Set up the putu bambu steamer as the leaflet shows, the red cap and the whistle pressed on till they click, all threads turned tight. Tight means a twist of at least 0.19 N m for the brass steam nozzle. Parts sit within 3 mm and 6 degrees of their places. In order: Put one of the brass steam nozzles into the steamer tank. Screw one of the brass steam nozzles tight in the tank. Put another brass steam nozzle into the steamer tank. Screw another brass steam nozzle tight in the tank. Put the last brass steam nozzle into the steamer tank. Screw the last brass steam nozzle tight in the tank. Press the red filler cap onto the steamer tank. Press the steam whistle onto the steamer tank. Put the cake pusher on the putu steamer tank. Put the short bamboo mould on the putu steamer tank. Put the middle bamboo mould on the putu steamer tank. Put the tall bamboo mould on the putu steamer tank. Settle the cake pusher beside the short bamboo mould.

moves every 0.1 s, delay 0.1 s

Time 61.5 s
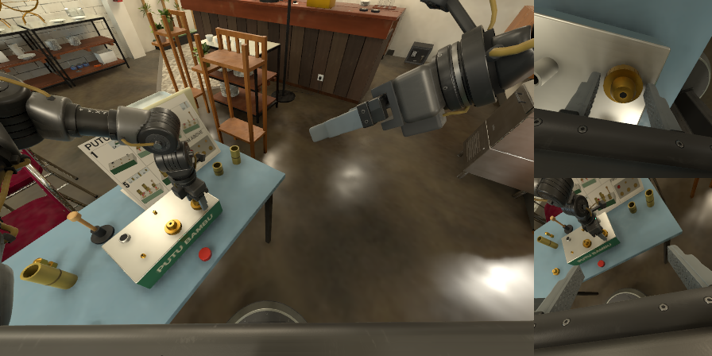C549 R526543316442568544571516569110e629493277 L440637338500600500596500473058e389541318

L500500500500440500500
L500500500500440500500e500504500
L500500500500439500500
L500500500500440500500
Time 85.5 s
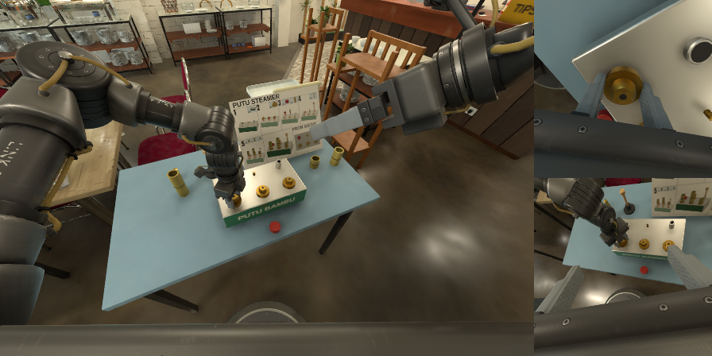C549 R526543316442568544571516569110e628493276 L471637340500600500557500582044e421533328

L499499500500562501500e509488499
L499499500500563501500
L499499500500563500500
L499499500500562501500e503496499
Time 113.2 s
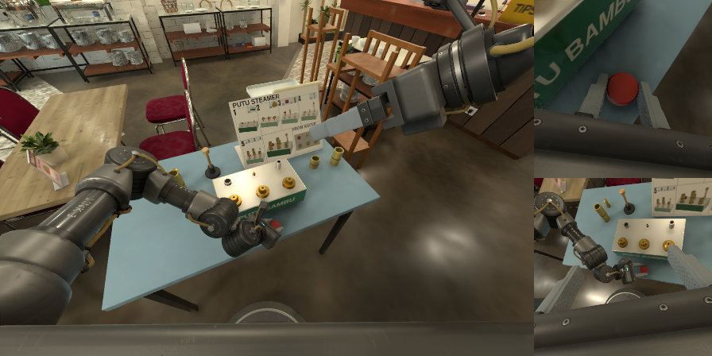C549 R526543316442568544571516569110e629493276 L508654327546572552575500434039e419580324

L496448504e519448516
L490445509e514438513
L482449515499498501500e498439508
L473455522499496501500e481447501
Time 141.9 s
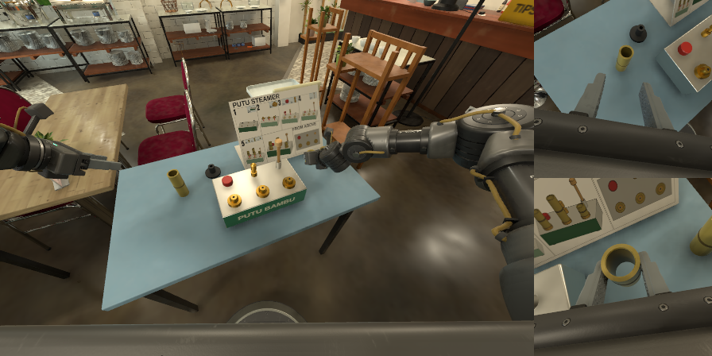C549 R541632391486567573598500519041e605552323 L396589338527577558591500458045e341546251

R467470459500497500500e483478507
R467473458500497500500e476478509
R467475458499496500500e469475511
R469482460499496500500e466480511
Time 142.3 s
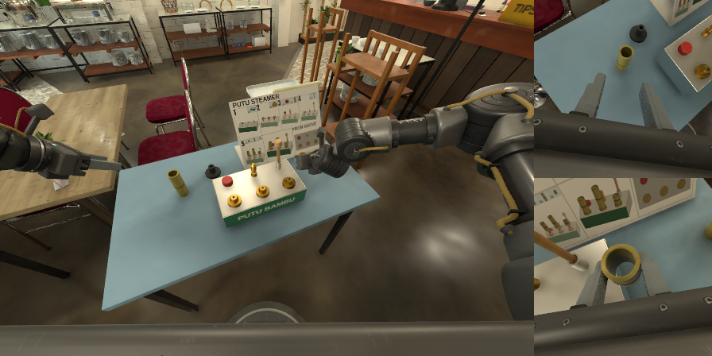C549 R529621375482567572597500523041e597543326 L396589338527577558591501458045e341546251

R472491465500496500500e467487509
R480505475500496500500
R489515486500497499500
R496516494
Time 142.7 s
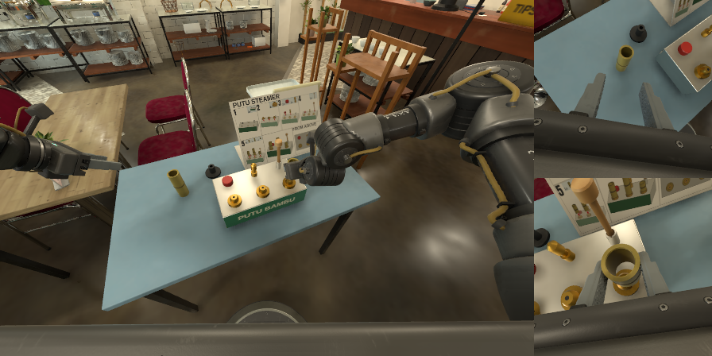C549 R520619363479567571596500529041e588542329 L396589339527577558591500458045e341546251

R499509498500499500500
hold
hold
R500499500
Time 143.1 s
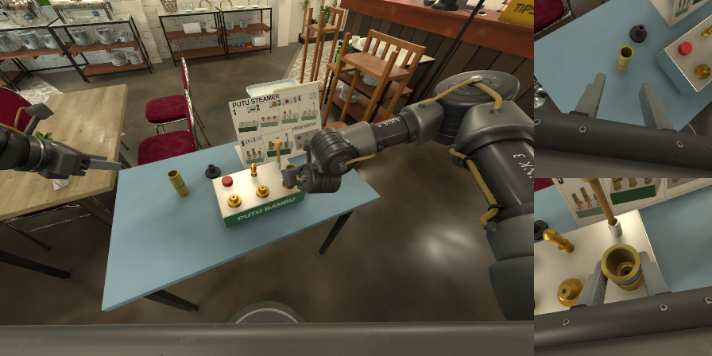C549 R519622362478567571595500530041e588544329 L396589338527577558591501458045e341546251

R500501500
R500506501
R500511500
R500512500
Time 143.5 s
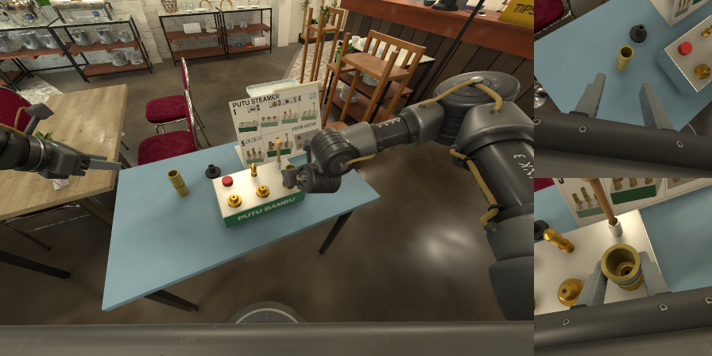C549 R519624362478567571595500530041e588546329 L396589338527577558591500458045e341546251

R500511500
R500510500
R500509499
hold
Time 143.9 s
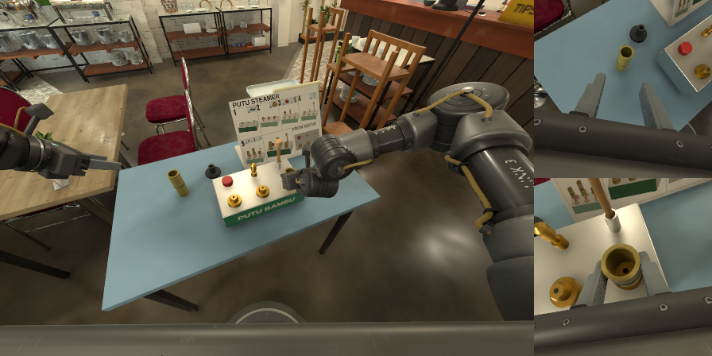C549 R519628362478567571595500530041e589550329 L396589338527577558591500458045e341546251

R500501500
hold
hold
R500501500500500500519
hold
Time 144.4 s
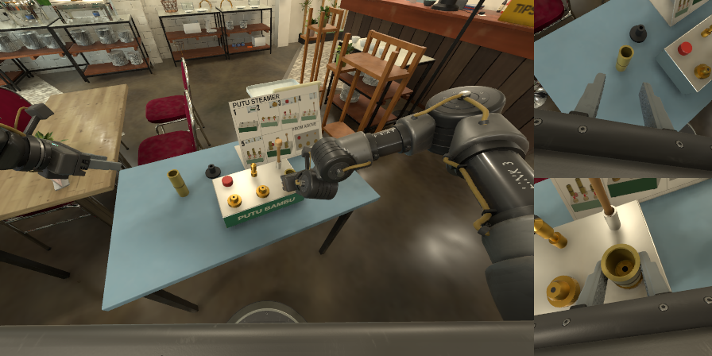C549 R519629362478567571595500530041e589550329 L396589338527577558591501458045e341546251

L500500500
hold
R500495500
R501484501500501500500
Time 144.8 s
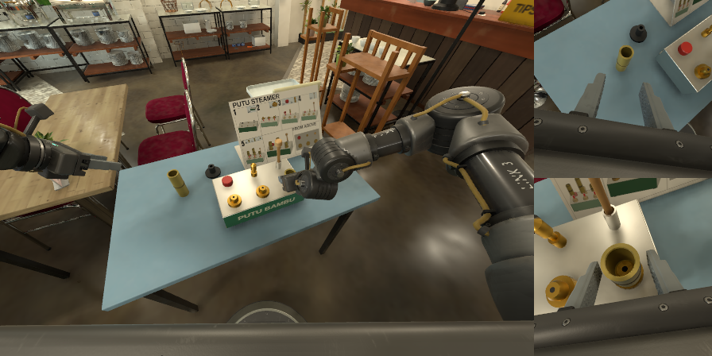C549 R519629362478567571595500530060e589550329 L396589338527577558591500458045e341546250

R505473504500503500504
R513469511500506500500
R525473519500507500500
R536484529500508500500e530488489
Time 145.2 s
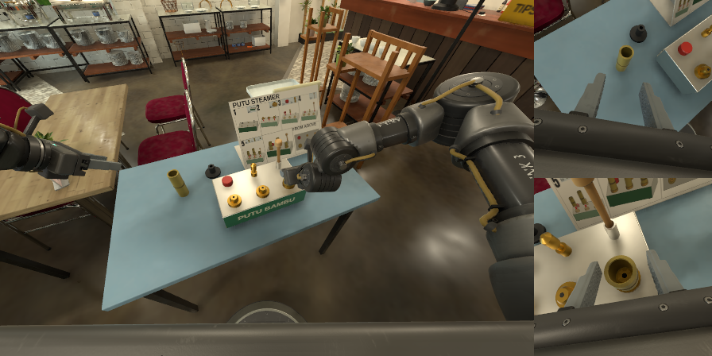C549 R522619365481567572597500525060e591542328 L396589338527577558591500458045e341546251

R545495536500507500500e540499486
R548505539500506500500e543508483
R548511539501506500500e539515484
R547514538501506500500e533517485
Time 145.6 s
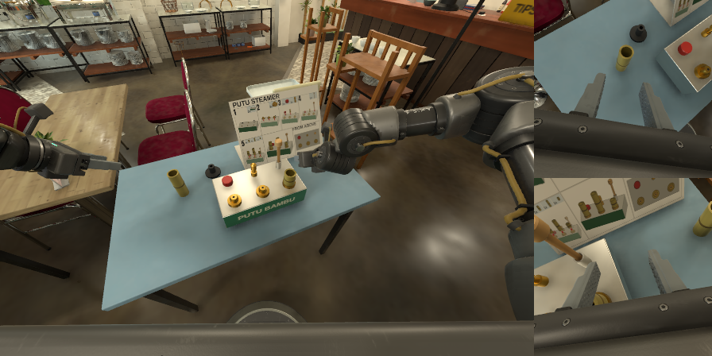C549 R538618378488567573599500516064e605543322 L396589338527577558591501458045e341546250

R546515538501506500500e526516487
R546515538501505500500e521513490
R547516538500505500500e516513491
R547515538500505500500e512513494
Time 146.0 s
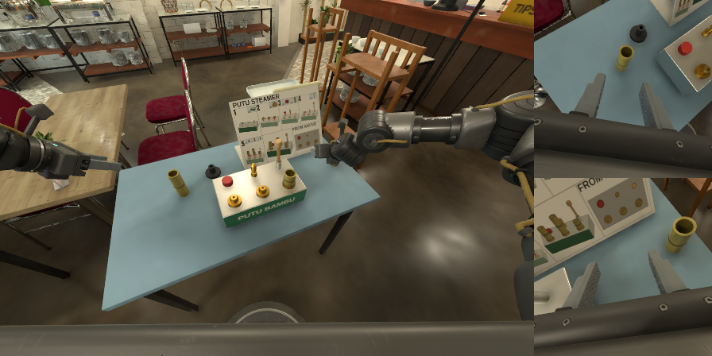C549 R556624394494567574600500508064e614549318 L396589338527577558591500458045e341546250

R545516537501505501500e507511497
R544518535501505500500e502513499
R538519531501505500500
R527522521500505500500
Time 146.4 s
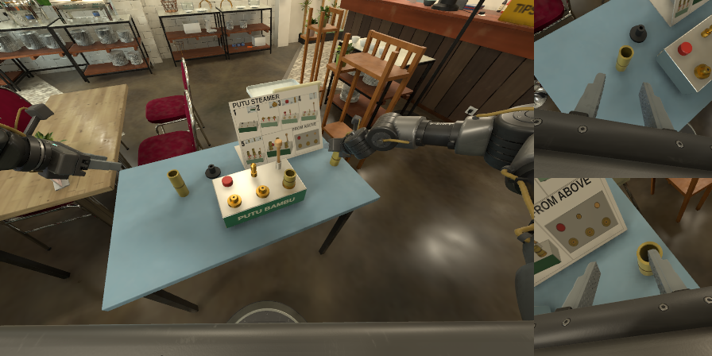C549 R574630408499566575600500501064e615554317 L396589338527577558591501458045e341547251

R516519512500504500500
R506512504
R501504501501501500500
hold
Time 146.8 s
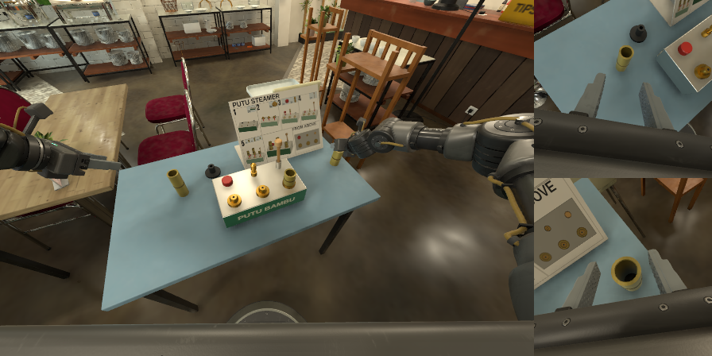C549 R580636412502566575600500497064e614557318 L396589338527577558591501458045e341546250

hold
R500511500500500500496
R500521500
R500527500
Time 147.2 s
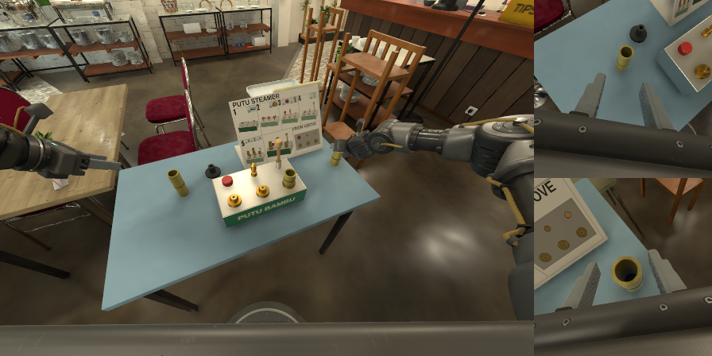C549 R580638413502566575600500497064e613560319 L396589338527577558591501458045e341546251

R500523501
R501515500
R500506499
hold
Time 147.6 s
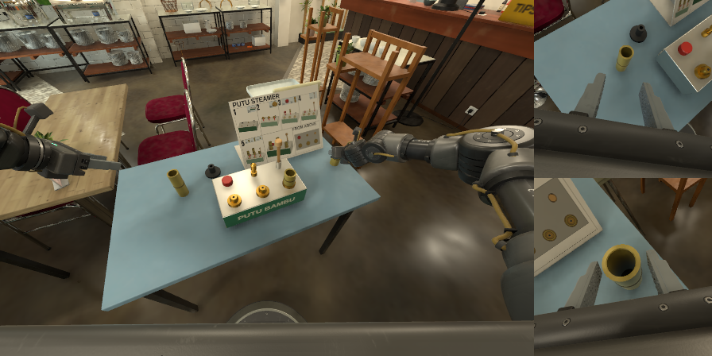C549 R580646413502566575600500497060e611564319 L396589338527577558591500458045e341546250

hold
hold
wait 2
R500500500500500500460
R500500500500500500460
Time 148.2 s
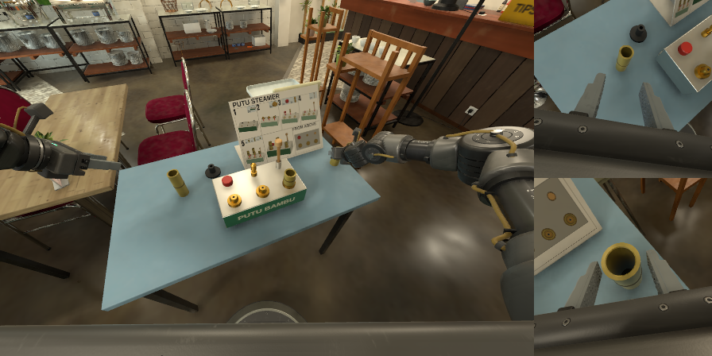C549 R580646413502566575600500497060e611564319 L396589338527577558591501458045e341546251

R500500500500500500460
R500500500500500500460
R500500500500500500490
R500500500500500500490
R500493500500500500490
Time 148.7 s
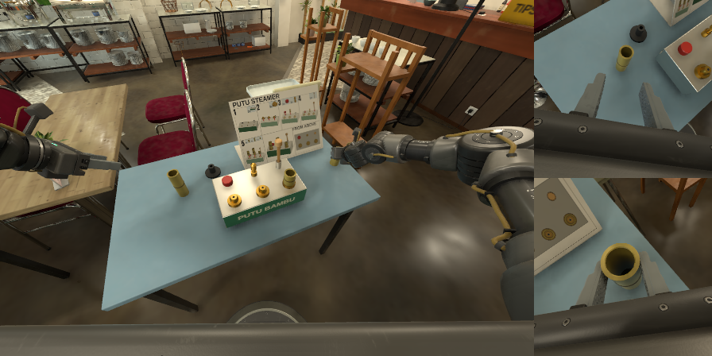C549 R580646413502566575600500497041e611564319 L396589338527577558591501458045e341546251

R500482500500499500500
R499466500500496500500
R499453500500493500500e515467494
R498444500500491500500
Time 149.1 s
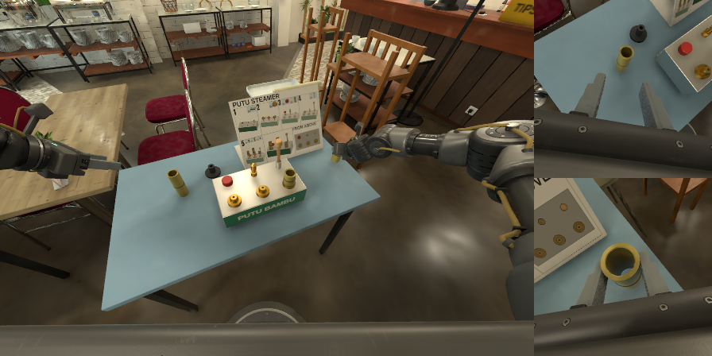C549 R579635413499566575600500501041e615557317 L396589338527577558591500458045e341546250

R498441499499491500500
R494442495499490500500
R489443490500489500500
R481449482500487500500
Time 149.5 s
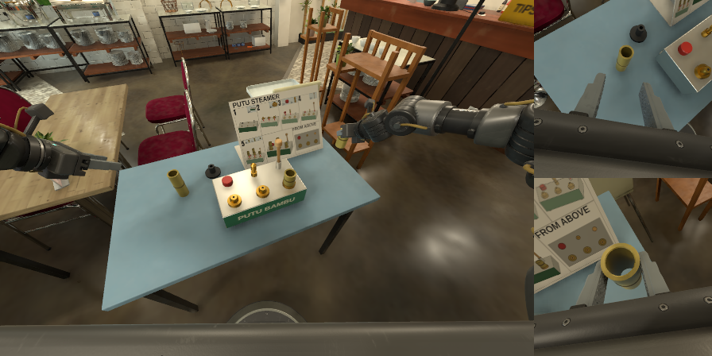C549 R577613411489566574599500515041e621543313 L396589338527577558591500458045e341546250

R473456474500487500500e511471487
R466467466500487500500
R460479461500488500500
R457491457499488500500
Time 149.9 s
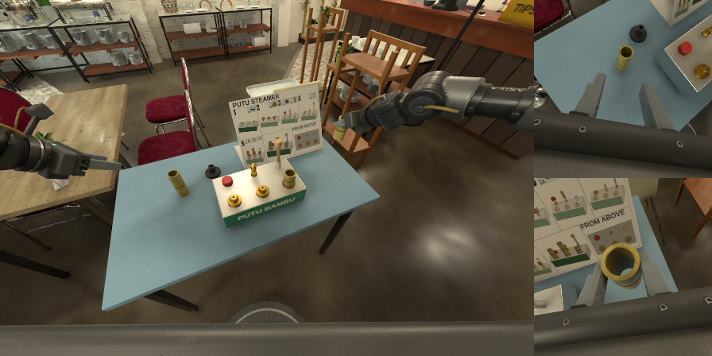C549 R565599399477566572595500531041e625534308 L396589338527577558591500458045e341546251

R456498457499489500500
R456503457499490500500
R454503458500490501500e491495506
R452504459500490501500
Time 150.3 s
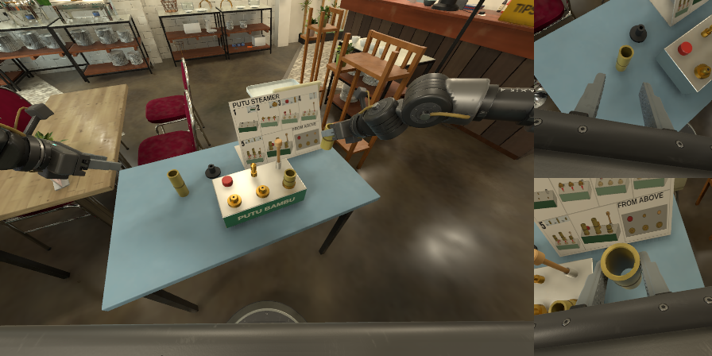C549 R548598382467566567590500544041e624532309 L396589338527577558591501458045e341546250

R452503461500490500500
R450503463499490500500
R449503465499490500500
R447503467500490500500e465494521
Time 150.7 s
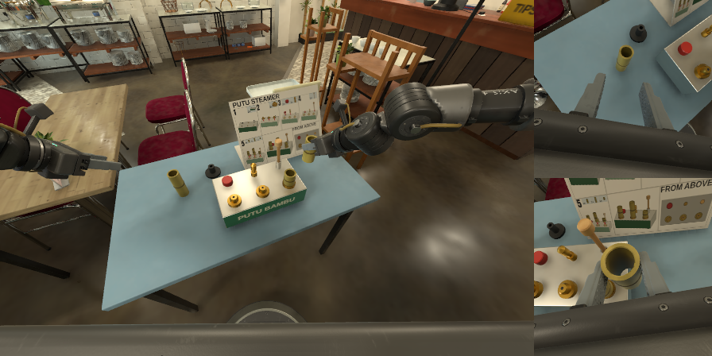C549 R529600368458566562583500555041e616531314 L396589338527577558591501458045e341546251

R446503470500490500500e461493521
R445503472500490500500e457494521
R444503474500490500500e455497520
R444502476500491500500e452497519
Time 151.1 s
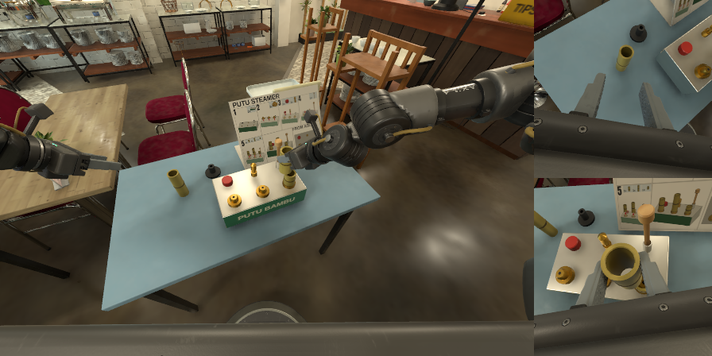C549 R505601355450566556574500567041e600528322 L396589338527577558591501458045e341546251

R443503477500491501500e449499517
R443504478500492501500
R443507478500492500500
R445511480500491500500
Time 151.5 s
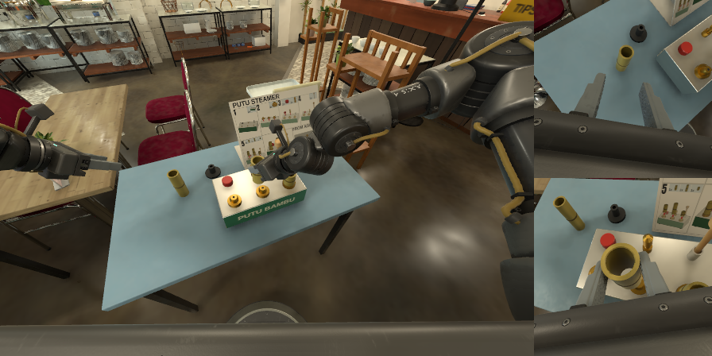C549 R486603348445566551567500574041e580529328 L396589338527577558591501458045e341546251

R451517481500490500500
R463522485500490501500e474525507
R478524491500491501500
R491521496500494500500
